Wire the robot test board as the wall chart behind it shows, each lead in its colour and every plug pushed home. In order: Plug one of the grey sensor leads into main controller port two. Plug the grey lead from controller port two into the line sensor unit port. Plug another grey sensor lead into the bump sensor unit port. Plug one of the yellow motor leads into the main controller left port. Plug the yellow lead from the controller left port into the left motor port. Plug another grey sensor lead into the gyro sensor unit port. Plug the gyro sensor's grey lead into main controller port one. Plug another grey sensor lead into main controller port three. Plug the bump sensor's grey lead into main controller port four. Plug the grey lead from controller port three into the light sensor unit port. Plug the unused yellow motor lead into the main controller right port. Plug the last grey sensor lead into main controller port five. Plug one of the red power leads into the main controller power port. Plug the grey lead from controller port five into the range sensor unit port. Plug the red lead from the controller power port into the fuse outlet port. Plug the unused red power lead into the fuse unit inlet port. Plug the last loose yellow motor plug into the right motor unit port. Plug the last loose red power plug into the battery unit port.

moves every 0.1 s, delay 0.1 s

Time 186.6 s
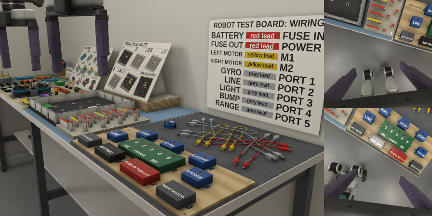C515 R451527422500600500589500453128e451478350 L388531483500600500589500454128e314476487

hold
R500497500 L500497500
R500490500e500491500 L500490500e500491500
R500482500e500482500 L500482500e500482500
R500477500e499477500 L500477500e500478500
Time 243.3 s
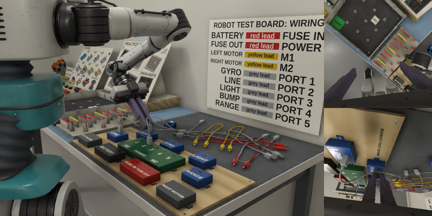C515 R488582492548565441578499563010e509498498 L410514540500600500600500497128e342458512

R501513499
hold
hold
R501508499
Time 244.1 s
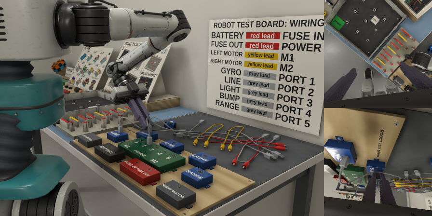C515 R488583492548565441578499563010e509499498 L410515540500600500600500497128e342459512

R500499500501500500500
hold
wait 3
R500498500
hold
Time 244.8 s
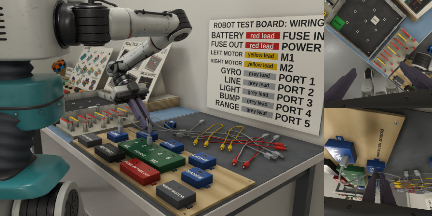C515 R488583492547566442578499563010e510499497 L410514540500600500600500497128e342458512

hold
R500500500
R500501500500500500510
hold
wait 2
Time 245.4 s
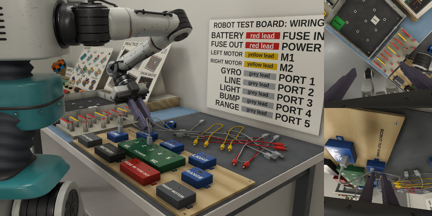C515 R488583492547566442578499563020e510498497 L410514540500600500600500497128e342458512

R499500501
R497497503
R494493507
R490484513
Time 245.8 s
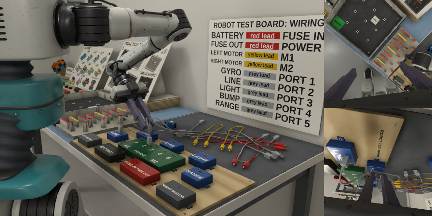C515 R487582492547566442578499563020e510498497 L410514540500600500600500497128e342458512

R487476517501502499500
R491469514505506498500
R497466509510511497500
R506471502516520494500e520477477
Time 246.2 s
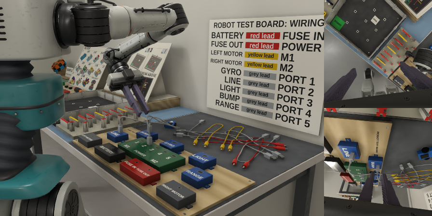C515 R483572498546568442580496559020e508494499 L410515540500600500600500497128e342458512

R513478497521528492500
R518488494524535490500
R521497493525541489500
R522501493524544490500
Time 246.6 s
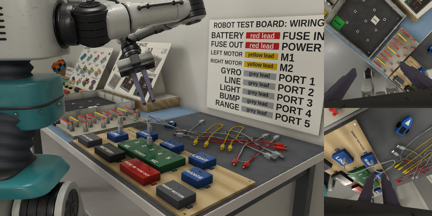C515 R489562497530582451595471509020e520486484 L410514540500600500600500497128e342458512

R521502493523545490500
R522502493520547490500
R523501493517548490500
R523501493513548490500
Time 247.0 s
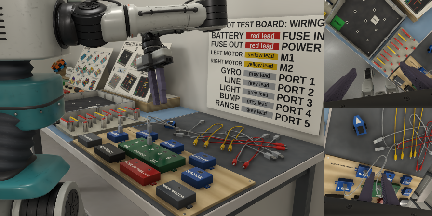C515 R499563494513593466569467436020e532492458 L410514540500600500600500497128e342458512

R523501492509548490500
R524500491505549490500
R524500490502549489500
R524500490499548488500
